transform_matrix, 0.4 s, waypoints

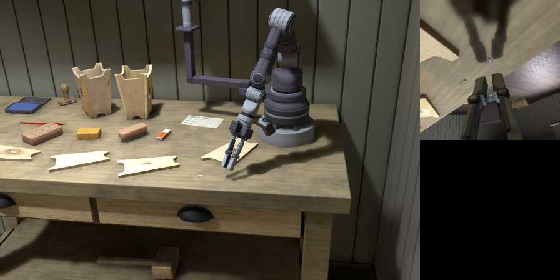R 300 -32 43, 51 -16 -84, 30 96 0, 8. Camera 1243 511 648, -76 -48 -44, -52 85 -4
matrix: -0.805 0.296 0.514 0.300 0.251 0.955 -0.156 -0.032 -0.537 0.003 -0.844 0.043; gripper: 0.008

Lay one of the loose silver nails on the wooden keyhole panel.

matrix: -0.623 0.315 0.716 0.303 0.206 0.949 -0.238 -0.027 -0.754 0.000 -0.657 0.014; gripper: 0.009
